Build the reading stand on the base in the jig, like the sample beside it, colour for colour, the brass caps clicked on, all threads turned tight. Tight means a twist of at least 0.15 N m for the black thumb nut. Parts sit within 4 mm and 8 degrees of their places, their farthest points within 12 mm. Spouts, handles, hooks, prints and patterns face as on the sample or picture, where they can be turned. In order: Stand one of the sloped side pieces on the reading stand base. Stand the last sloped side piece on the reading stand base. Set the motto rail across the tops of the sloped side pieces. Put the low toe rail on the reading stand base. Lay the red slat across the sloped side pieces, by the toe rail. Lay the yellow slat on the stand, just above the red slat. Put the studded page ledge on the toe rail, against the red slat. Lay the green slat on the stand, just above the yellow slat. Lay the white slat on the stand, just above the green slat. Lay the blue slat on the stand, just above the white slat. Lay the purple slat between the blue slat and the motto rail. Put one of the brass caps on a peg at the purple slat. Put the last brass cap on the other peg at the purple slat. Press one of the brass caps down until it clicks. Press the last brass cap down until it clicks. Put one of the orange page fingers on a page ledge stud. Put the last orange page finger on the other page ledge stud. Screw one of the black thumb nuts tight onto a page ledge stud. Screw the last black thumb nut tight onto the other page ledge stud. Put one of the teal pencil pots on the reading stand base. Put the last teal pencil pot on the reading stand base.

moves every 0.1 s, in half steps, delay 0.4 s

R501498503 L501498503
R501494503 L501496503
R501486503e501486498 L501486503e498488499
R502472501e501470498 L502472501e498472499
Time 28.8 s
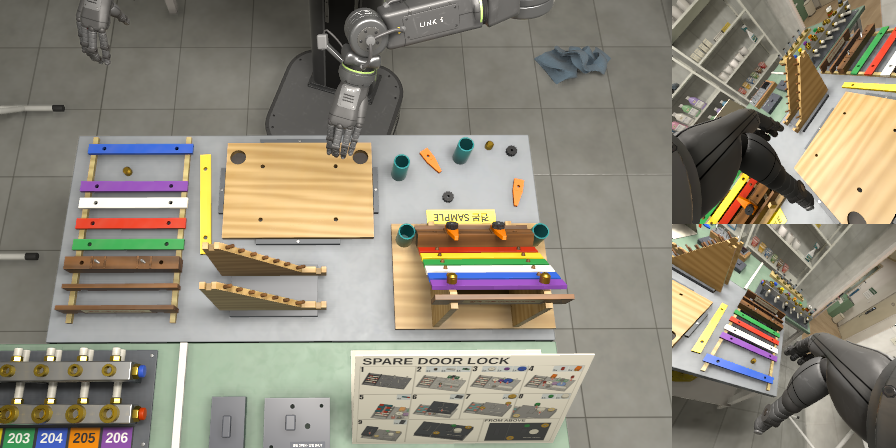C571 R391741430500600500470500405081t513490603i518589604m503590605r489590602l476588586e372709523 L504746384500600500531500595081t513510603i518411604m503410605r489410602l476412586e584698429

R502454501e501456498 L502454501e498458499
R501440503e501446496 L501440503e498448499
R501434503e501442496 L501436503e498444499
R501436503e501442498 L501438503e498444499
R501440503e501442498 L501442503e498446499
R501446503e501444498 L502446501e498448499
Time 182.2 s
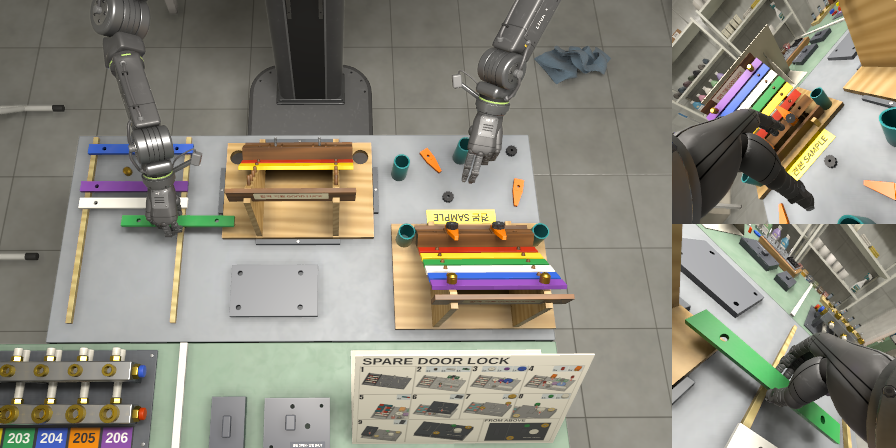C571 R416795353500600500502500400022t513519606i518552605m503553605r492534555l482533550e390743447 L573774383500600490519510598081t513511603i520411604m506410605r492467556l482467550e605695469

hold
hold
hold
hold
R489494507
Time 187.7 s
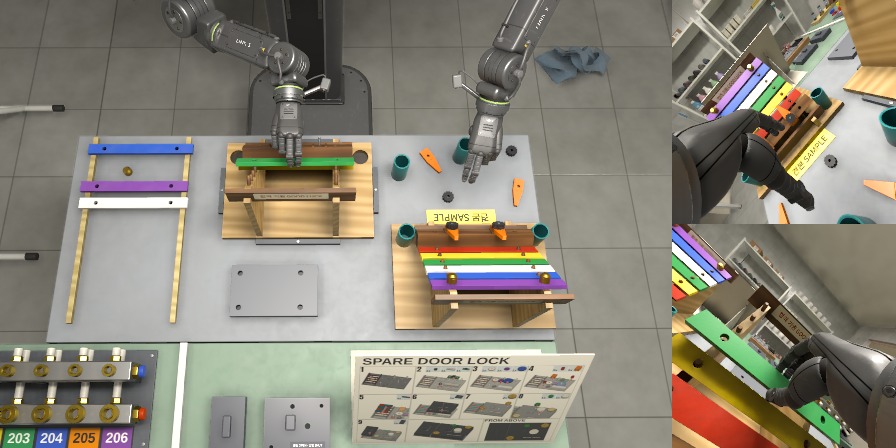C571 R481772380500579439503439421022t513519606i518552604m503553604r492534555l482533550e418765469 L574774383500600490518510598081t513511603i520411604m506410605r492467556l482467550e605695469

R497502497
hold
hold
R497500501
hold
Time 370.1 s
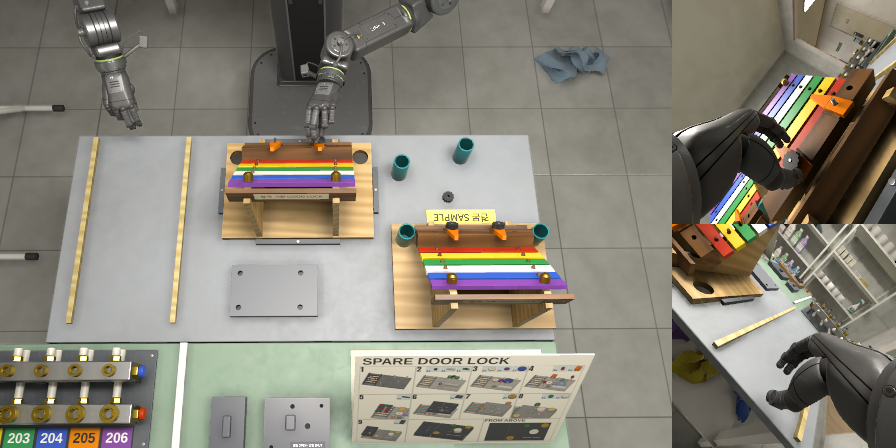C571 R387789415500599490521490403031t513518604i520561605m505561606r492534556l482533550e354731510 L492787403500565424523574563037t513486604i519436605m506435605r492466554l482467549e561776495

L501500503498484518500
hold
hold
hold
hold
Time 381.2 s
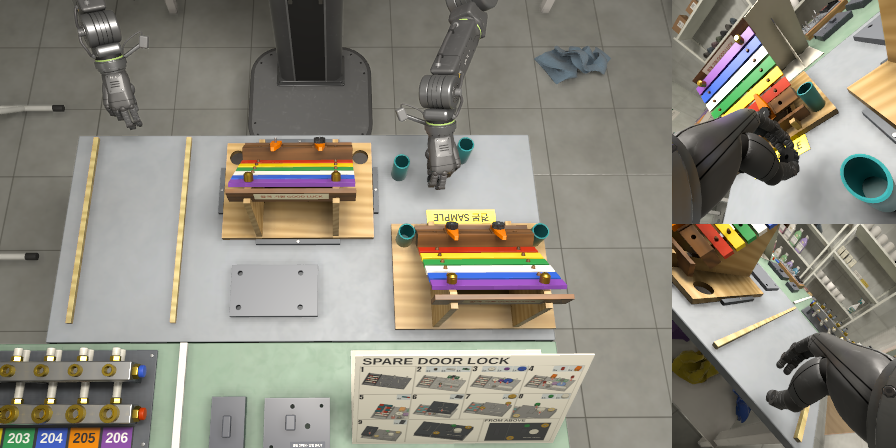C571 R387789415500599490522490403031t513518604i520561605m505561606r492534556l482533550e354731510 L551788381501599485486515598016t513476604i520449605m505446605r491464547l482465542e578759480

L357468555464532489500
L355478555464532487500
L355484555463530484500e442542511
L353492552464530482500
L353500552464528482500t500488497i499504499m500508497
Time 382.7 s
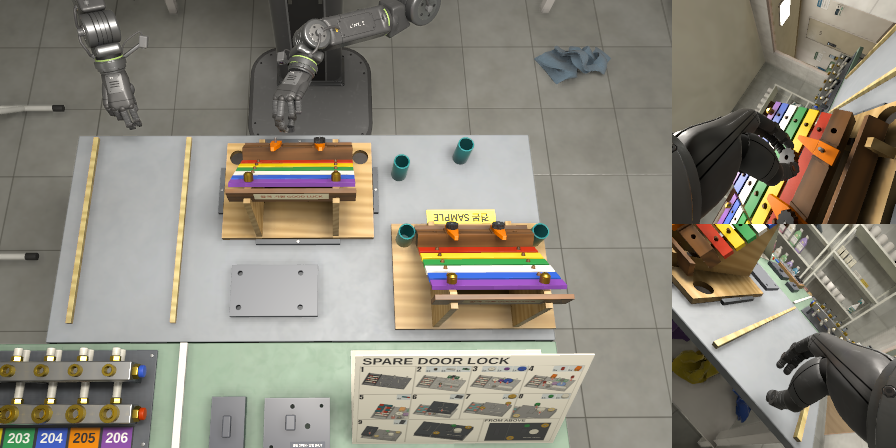C571 R387789415500599490521490403031t513518604i520561605m505561606r492534556l482533550e354731510 L473780405502568426547564560017t512477604i520449605m505446605r491464547l482465542e548778489

hold
hold
hold
L503498503
L503498503498500499500
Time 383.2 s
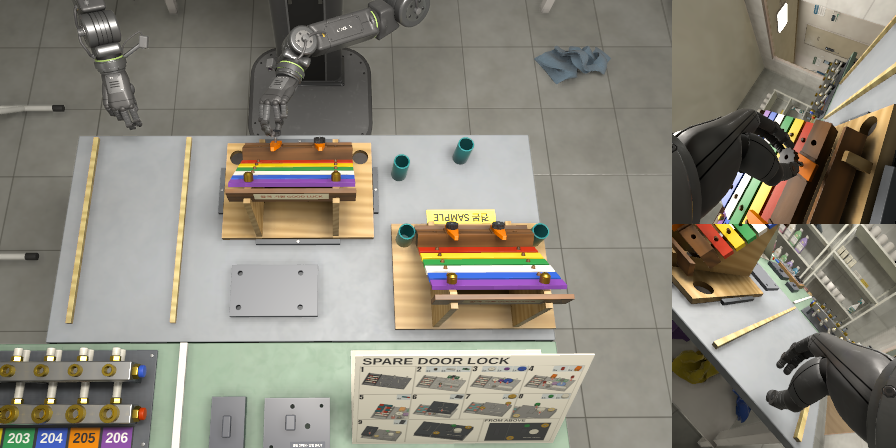C571 R387789415500599490521490403031t513518604i520561605m505561606r492534556l482533550e354731510 L467785405501566425549565558017t512476604i520449605m505446605r491464547l482465542e543779489

L503500503
L501502504497502501500
L501504504497504503500
L501506503494506505500
L503508499
L504510495
L502510492
L501510490
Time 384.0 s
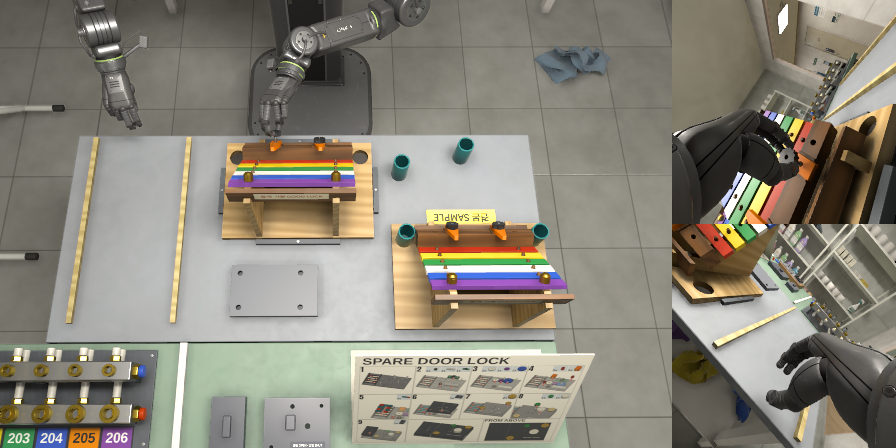C571 R387789415500599490521490403031t513518604i520561605m505561606r492534556l482533550e354731510 L467785405500565424549566557017t512476604i520449605m505446605r491464547l482465542e544779490

L501510490
L504510489t501488497i499504499
Lt502486496i499505498m500508497
Lt501490498i499503499m500506498
Lt501488497m500506498
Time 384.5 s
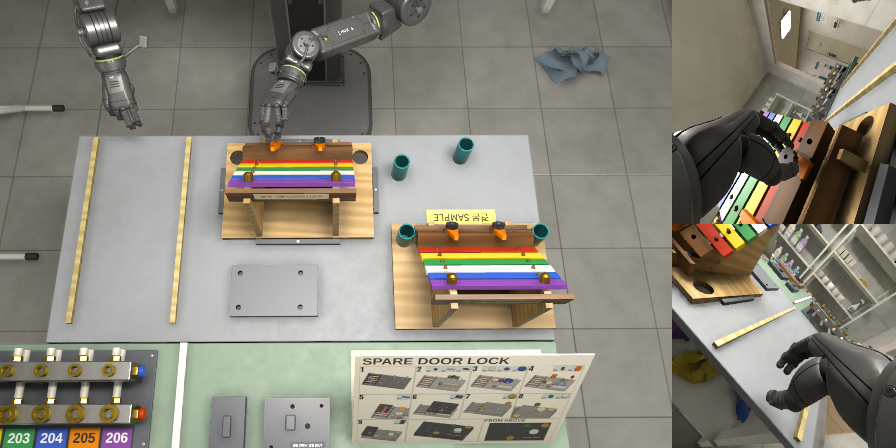C571 R387789416500599490521490403031t513518604i520561605m505561606r492534556l482533550e354731510 L467787404498564423549568555016t512476604i520449605m505446605r491464547l482465542e544779490

Lt500486496i499504499m500507497
Lt501484495
hold
L503500497501502498500t500485496
L503500497499510489500t500486496
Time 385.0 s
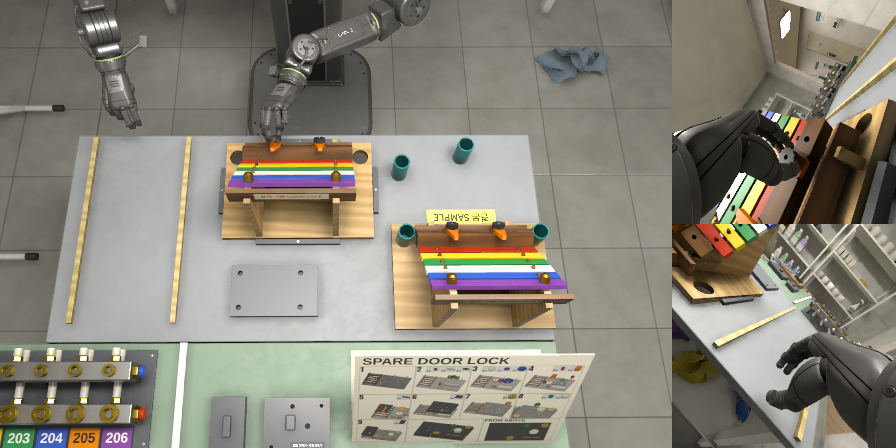C571 R387789416500599490521490403031t513518604i520561605m505561606r492534556l482533550e354731510 L467788403498564423549568555016t513477604i519449605m505447605r491464547l482465542e544779490

L503500499498522474500
L503502499497544449500t500487497i500504499m500507498e572450420
L503500499497564424500t499488497m500506498
L504502499497580405500i500503499
L506502500496588392500t499488497i500501500m500504499
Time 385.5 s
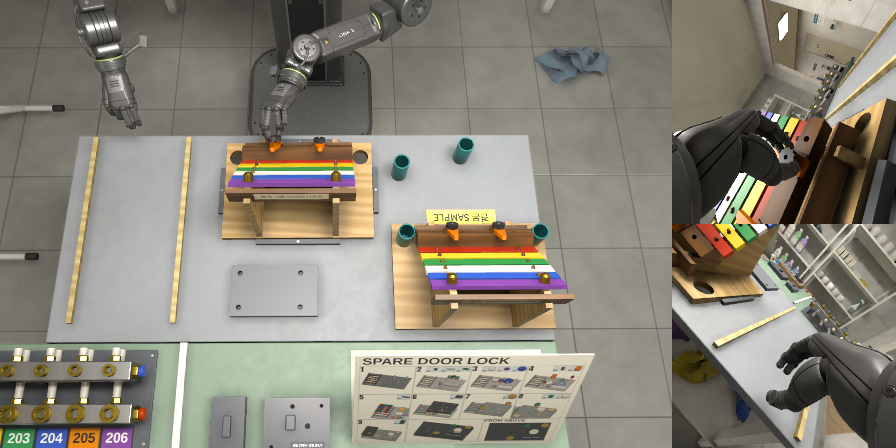C571 R387789416500599490521490403031t513518604i520561605m505561606r492534556l482533550e354731510 L467788403498564423553566553016t513476604i519449605m505447604r491464547l482465542e544779489

L508502501498594386500t499490497
L511502499497594384500t499491498m500503499e509272331
L513502498498596382500t499492498i499500500
L516502497498596382500m500502499
L518498495498594380500r500500501e378268407
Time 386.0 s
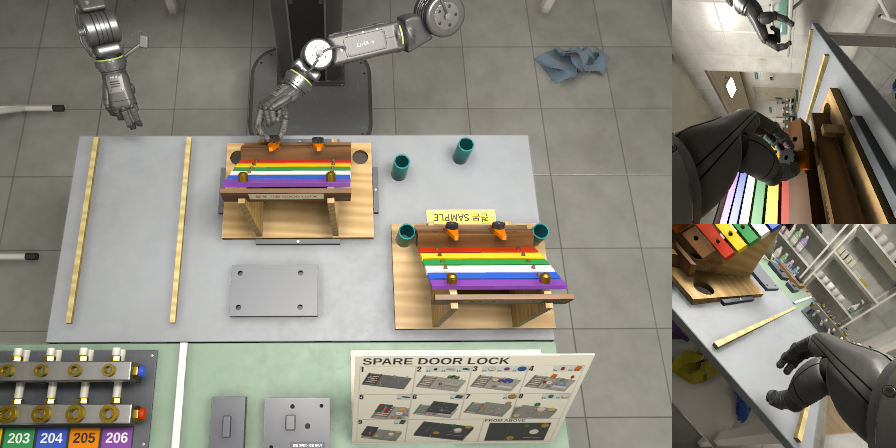C571 R388789415500599490521490403031t513518604i520561605m505561606r492534556l482533550e354731510 L466788403497563422598518511017t513477604i520449605m505447605r491464547l482465542e561756461

Re502506501 L518496491498592380500t498490498e373330443
L516494490498592380500t499487497i500503499m500504499e382406469
L513494493500594380500t499487496i500505498m500508497e377452484
L508494496500596380500t499489497i499506498r500500499e376486494
L506496495499596382500t500490497e376506501
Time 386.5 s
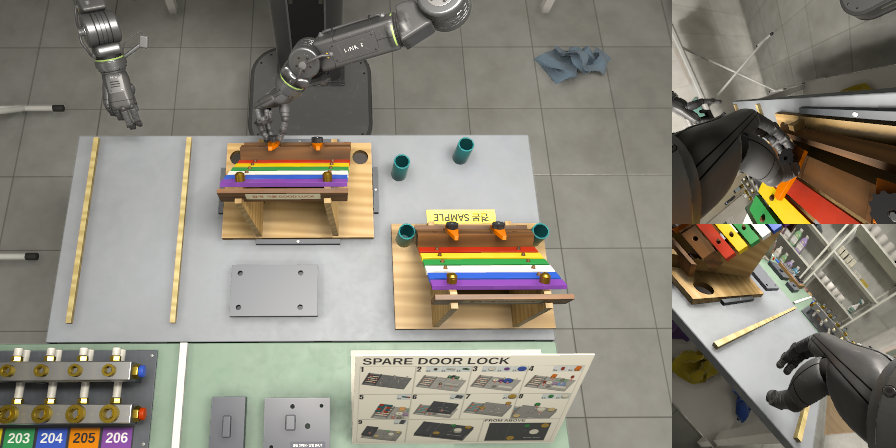C571 R387789415500599490521490403031t513518604i520561605m505561606r492534556l482533550e354731510 L467789403497562422577452458017t513477604i519449605m505446605r491464547l482465542e553720439

L501496498500594387500e391534507
L501496498500588393500t500489497m499510497e389520513
L500496500499572410500t500487496e396498517
L501496498499554430500i499506498e406480519
L501498498497532457500
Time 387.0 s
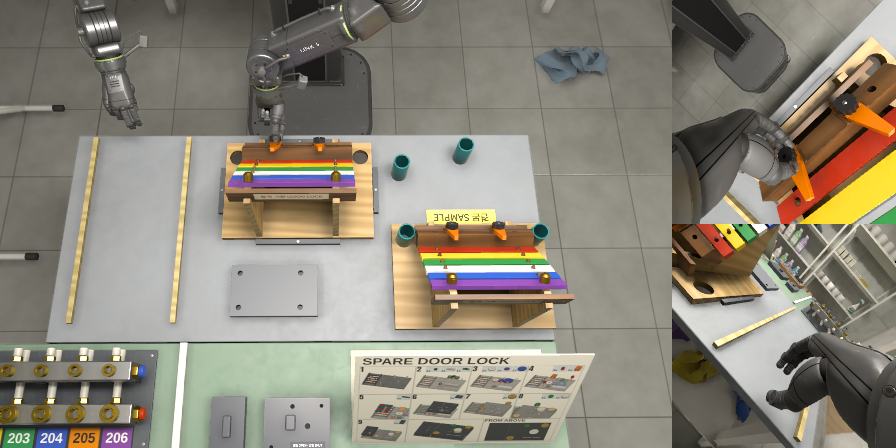C571 R387789415500599490521490403031t513518604i520561605m505561606r492534556l482533550e354732510 L469788402497563422477424440016t513475604i519448605m506445605r492464547l482465542e526709436

L503498499499516477500
Lt500488497i500505499m500509497
hold
hold
Lt500490497i499503499m500507498
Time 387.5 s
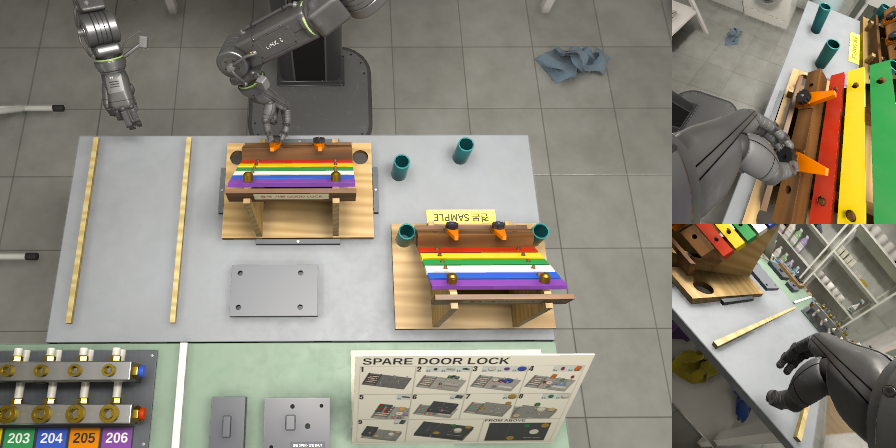C571 R387789415500599490521490403031t513518604i520561605m505561606r492534556l482533550e354732510 L469787402497564423430444456016t513475604i519449605m505445605r492464547l482465542e512708438

L502500501t500493498i499501499m500505498
Lt500498500i500501500m500502500
L501498503499500502500t500501500i501500500m500499500
L501498504500492513500t500501500i500499500m500499500
L501498504500478527500t500502500i500498500m500498500e538516491
L500498506501458551500t500502500i500498500m500498500e574544486
L505498506502438574500t500505500i500493500m500495500r500501501l500500501
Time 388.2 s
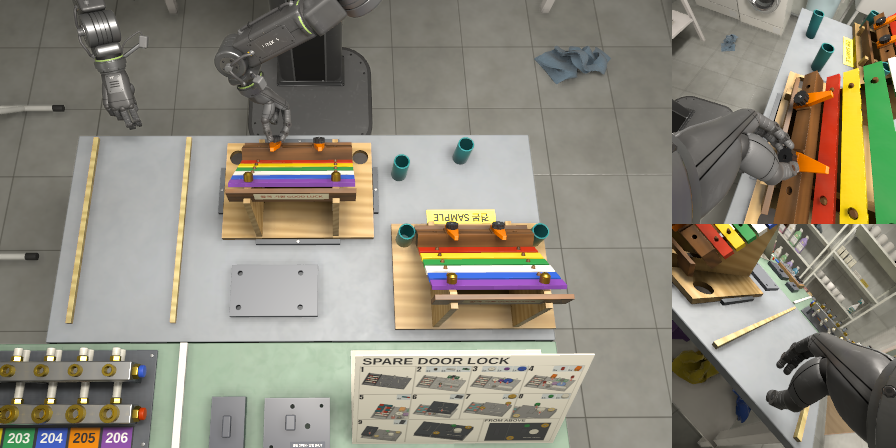C571 R387789415500599490521490403031t513518604i520561605m505561606r492534556l482533550e354732510 L469787402498564423428446457018t512477604i520449605m505444605r492464547l482465542e510707438

L505496506502422593500t500507500i500487499m500491499r500502503l501502502e617532487
L503496505503412604500i499489499m500493499r500501505l500501503
L500496506503408610500t500504500i500495500m500498500r500501503l501502503e632544506
L500496506502408612500r500500502l500501504
L503496505502408612500r500500502
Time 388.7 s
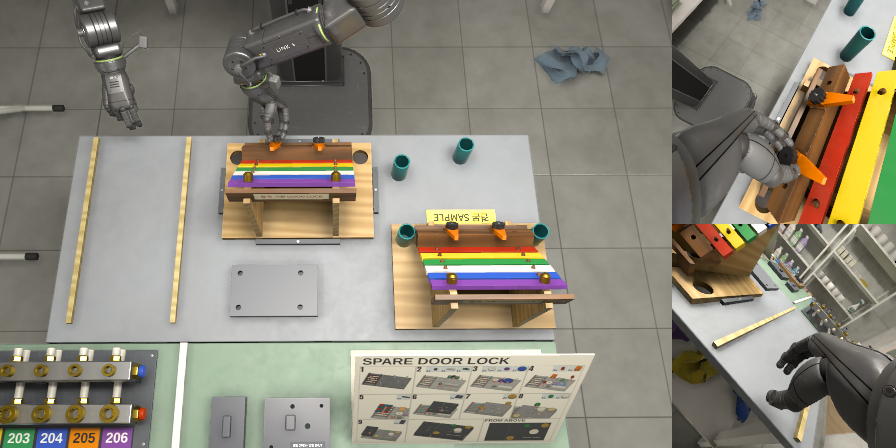C571 R387789415500599490522490403031t513518604i520561605m505561606r492534556l482533550e354732510 L468787402498564423457430443027t512480604i520443605m505439605r492465547l482465543e520711436

L503498505502408614500i500501500l500500503
L501498504502408614500r500500502
L501498504502408614500r500500502
L498498506501408616500
L500498506501408616500r500500502
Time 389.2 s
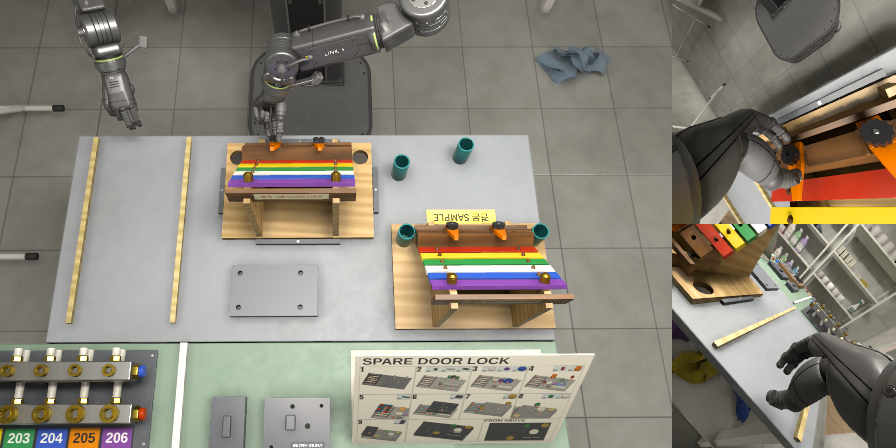C571 R387789415500599490521490403031t513518604i520561605m505561606r492534556l482533550e354732510 L468787403500563423557436448037t512485604i520435605m505436605r492466553l482467548e549724439

L501498504499406615500l500500501
L503498503499406615500
L506498502498404613500
L510500503498402613500e367652716
L511506504499402611500e339612703
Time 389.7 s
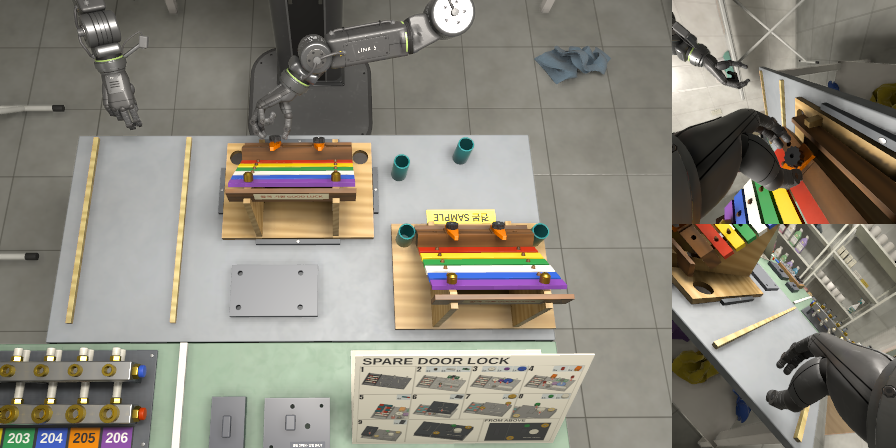C571 R387789415500599490521490403031t513518604i520561605m505561606r492534556l482533550e354732510 L467787403499565424600495495037t512485604i520436605m505436605r492466555l482467550e561747453

L513510504499402609500e344568654
L509510505499402609500e351532606
L503504503499404611500e372508547
L499498504495406610500e397492493
L497494503495412603500e423482452
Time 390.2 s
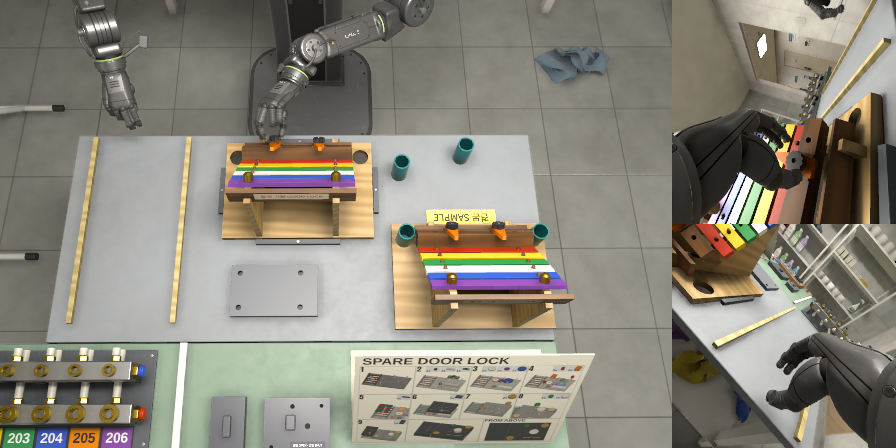C571 R387789415500599490521490403031t513518604i520561605m505561606r492534556l482533550e354732510 L467786403499565424560561551037t512486604i520436605m505436605r492466556l482467550e545779489

L497492503494426584500e445480436
L499494504495444563500e458480441
L499496504496464539500
hold
hold
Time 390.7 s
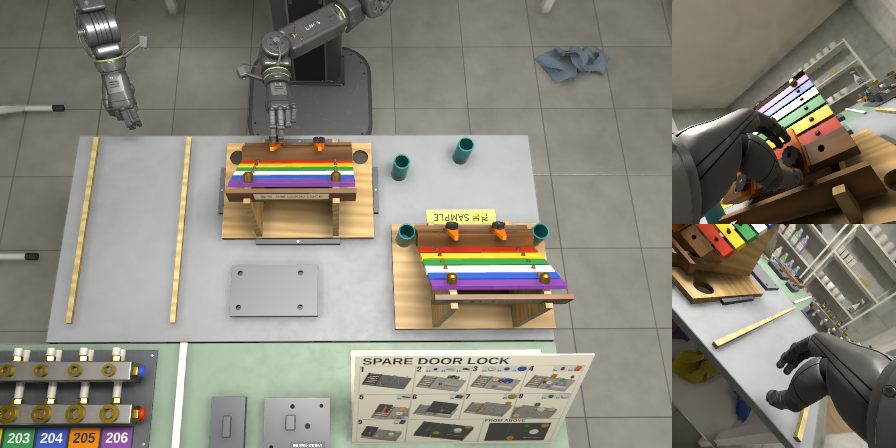C571 R387789415500599490521490403031t513518604i520561605m505561606r492534556l482533550e354732510 L468788403500565424464571560037t512486604i520436605m505436605r492466556l482467550e521781496

L501498503
hold
hold
L502500501t500495500i500505500m500505500e504498489
L503500499t500490500i500511500m500511500e507496485
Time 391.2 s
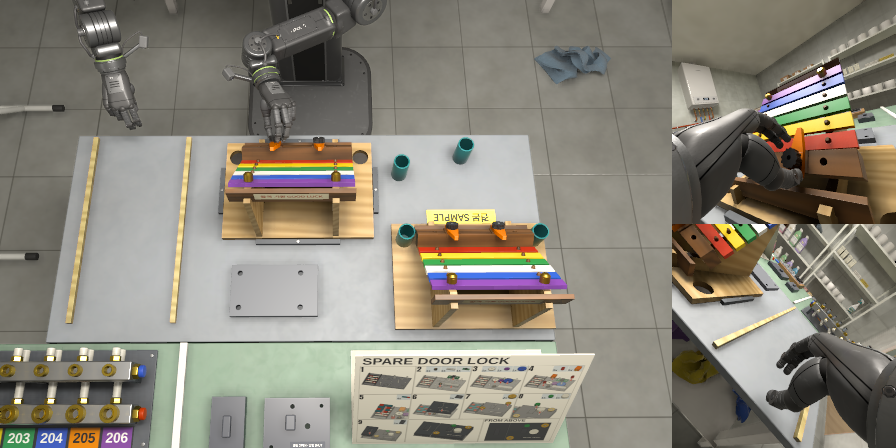C571 R387789415500599490521490403031t513518604i520561605m505561606r492534556l482533550e354732510 L468787403501564423443564552037t512486604i520436605m505436605r492466556l482467550e518779491

Lt501496500i500502500m500502500r500500499l501500499e507498485
Lt501500500i500501500m500501500r500500499l501500500
Lt500502500i500503500m500503500r500501500
L501498503501502498500t500494499i499505499m500505499r500500499l500500499
L501498503502510488500t501488498i499506499m500506498r500500498l500500498e521498486
L501498503502522473500t501483496i499507498m500507497
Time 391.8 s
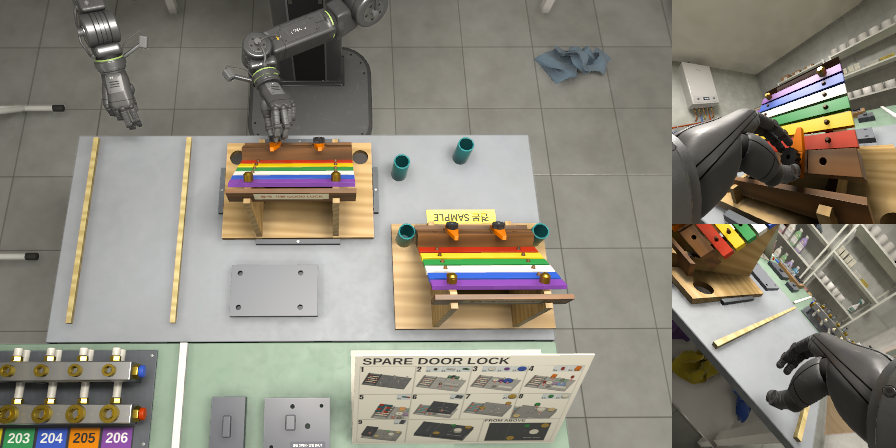C571 R387789415500599490521490403031t513518604i520561605m505561606r492534556l482533550e354732510 L468787403501564423443564552026t512480604i520442605m505442605r492466555l482467550e518779490

L502500501501542450500r500500498l501500498e559506498
L502500501500562427500i499507498m500507498r500500498l501500498
L501500503500578408500t501487496i499507498m500507498r500500498
L501500503501588398500r500500498l500500498
L501500503501592391500t501486496r500500498l500500498
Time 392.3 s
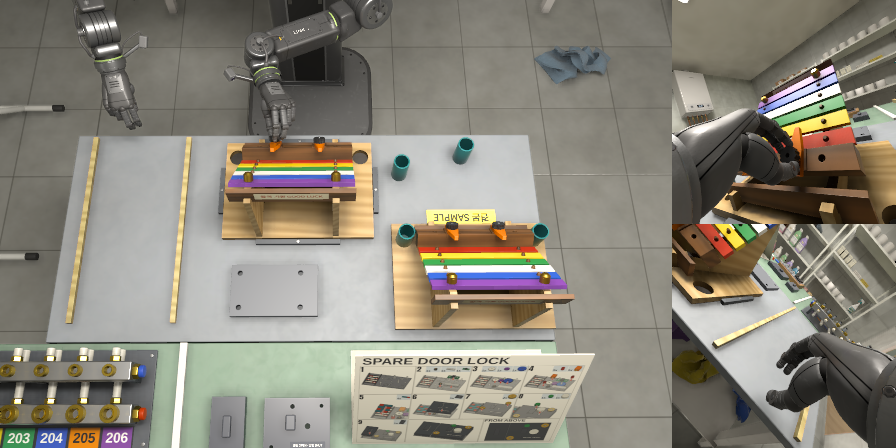C571 R387789415500599490521490403031t513518604i520561605m505561606r492534556l482533550e354732510 L468787403502564423457569558017t513476604i520446605m505446604r492466553l482467548e523779488

L501500503500594389500e631438418
L501498503500596387500r500500498l500499498
L501498503500596387500e606380370
L501498503502596387500
L503500503502596387500t500485495r500499499l500499499
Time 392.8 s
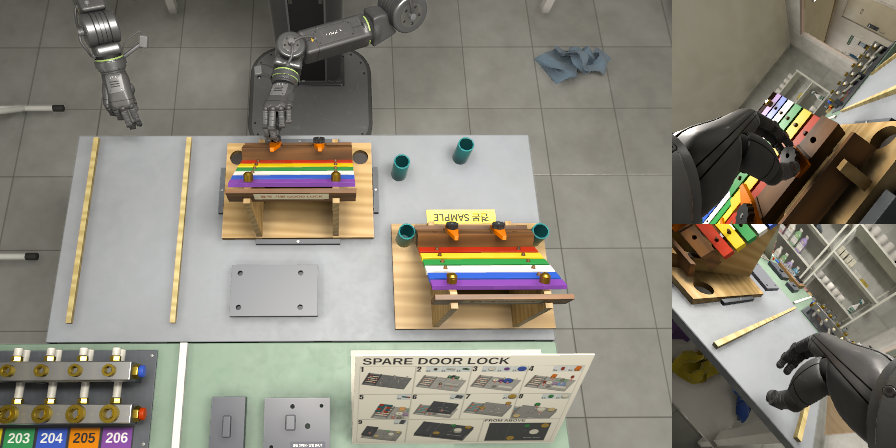C571 R387789415500599490522490403031t513518604i520561605m505561606r492534556l482533550e354732510 L468788403502565424532572562017t513476604i520447604m505447604r492467550l483467545e541778484

L505500504504596388500
L508500502505596386500e479278361
L508500502505594386500e437258375
L510498501505594386500i499504499m500505498r499499499e393254399
L512496495503590385500e369290431
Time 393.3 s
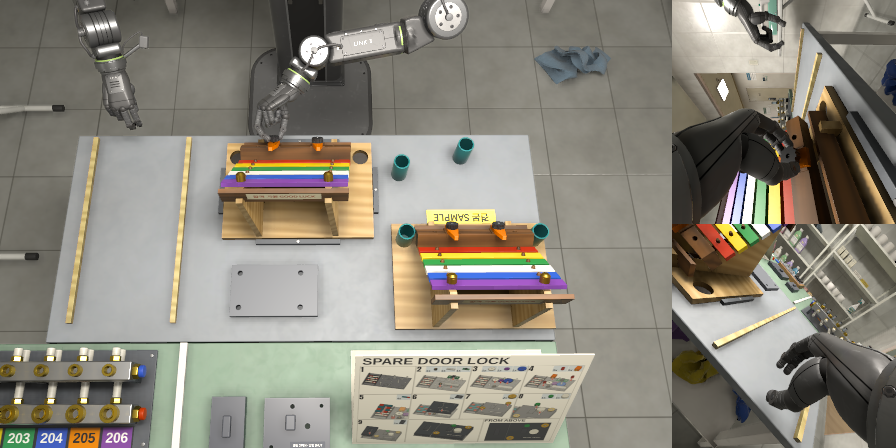C571 R387789415500599490521490403031t513518604i520561605m505561606r492534556l482533550e354732510 L467788403501563422599511511017t513477604i520448604m505447604r492466548l482466543e561749455

Re501498498 L513494493501590385500e375370463
L510492495501590385500e388444481
L506496500505594384500e385482491
L504496501507594385500t500486496i500506498r500499499e381502498
L501498503507594385500e385530506
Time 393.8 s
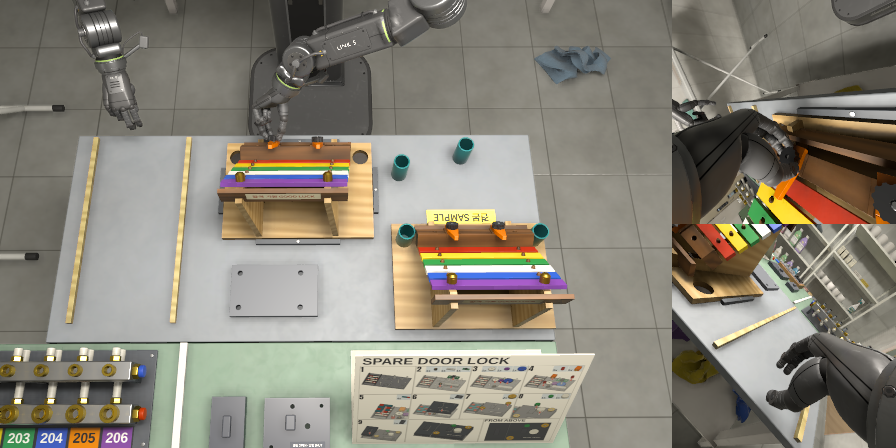C571 R387789415500599490521490403031t513518604i520561605m505561606r492534556l482533550e354732510 L467788403501563422574448458017t512476604i519447605m505447604r491465547l482465543e549714438

L499498502506590389500e391542512
L499498504504586394500e383512519
L499498502502570413500e388488523
L499496502500552433500e404472524
L499496502501532458500
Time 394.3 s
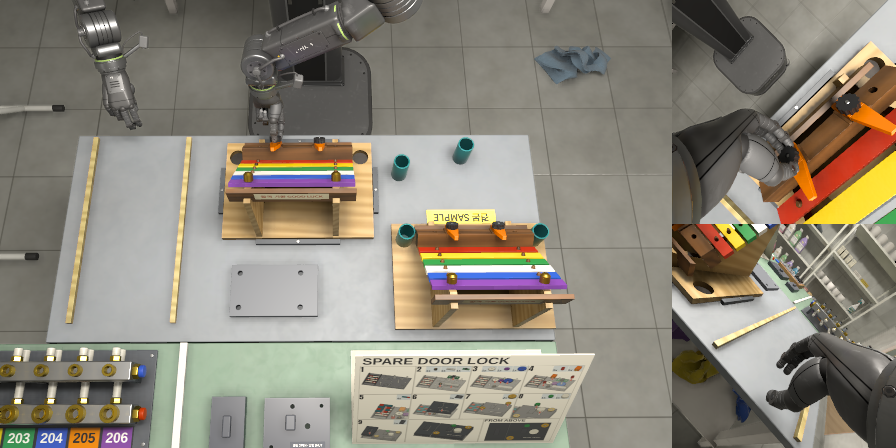C571 R387789415500599490521490403031t513518604i520561605m505561606r492534556l482533550e354732510 L468788402501563422485423437017t512476604i520447604m505446604r491464547l482465543e528708435

hold
L502498501
L502498501499502497500
hold
hold
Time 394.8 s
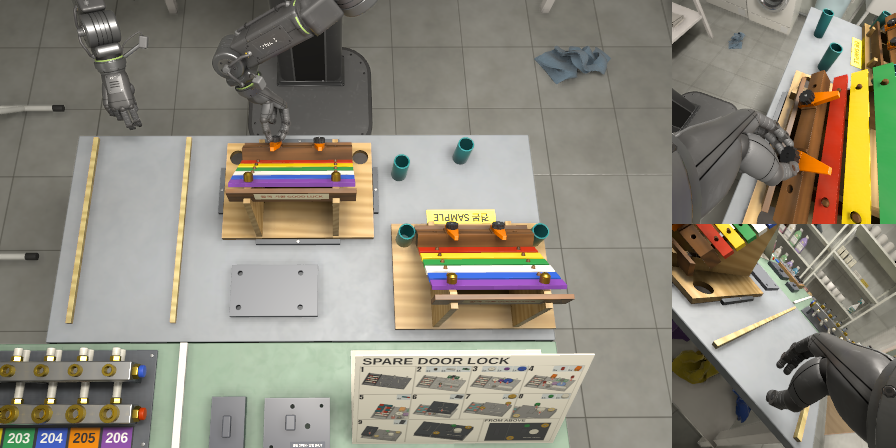C571 R387789415500599490521490403031t513518604i520561605m505561606r492534556l482533550e354731510 L468788403501564423428447454017t513476604i520447604m505446605r491464547l482465543e508707439

L501498503t501490497i499505499m500505498
L503496505499498502500t500497499i500502499m500502499
L503496505500490513500t500501500i500499500m500499500
L502496507500478527500t500501500m500499500e537512489
L502496507498458552500t500501500i500498500m500498500e578536480
L502498507497440575500t500502500i500498500m500498500e614554479
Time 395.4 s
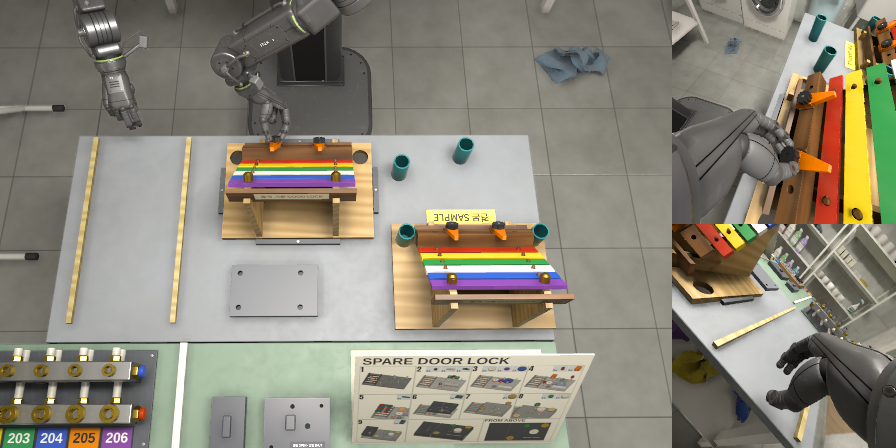C571 R387789415500599490521490403031t513518604i520561605m505561606r492534556l482533550e354731510 L468788403502564423427448455017t512476604i520447605m505446605r491464547l482465543e507707439

L505498504498424594500t500506500i500494500m500494500r500501501l500500501e627540482
L506496502498414604500t501508500i500492500m500493500l500502502
L503496503499408609500r500501505l500501504
L501496504500406613500t500503500m500497500r500501504
L500496506500406613500i499498501l500500502
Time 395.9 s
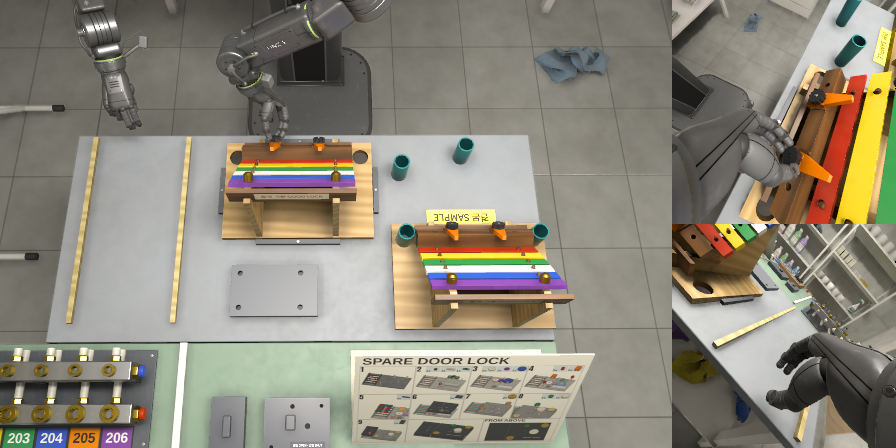C571 R387789415500599490522490403031t513518604i520561605m505561606r492534556l482533550e354731510 L468788404501564423450434444022t512479604i521444605m505443605r491464547l482465543e517710437

L501496504499406615500r500500504l500500501
L501498504499408615500r500500504l500500501
L501498504497408615500r500501502l501500501
L501498504497408615500r500500501l501500501
L501498504497408615500r500500501l500500501
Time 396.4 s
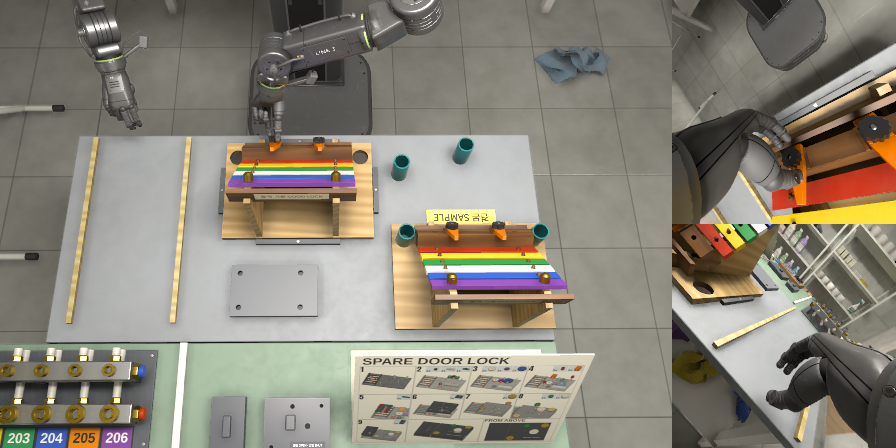C571 R387789415501599490522490403031t513518604i520561605m505561606r492534556l482533550e354731510 L468787404502564423540429442037t513486604i521436605m505436605r492466551l482467547e543719437

L503498503495406616500l500500501
L504498501495406614500l500500501
L506498502495404614500
L510502501495404614500l500500501e387648703
L512504502496402612500e358616696
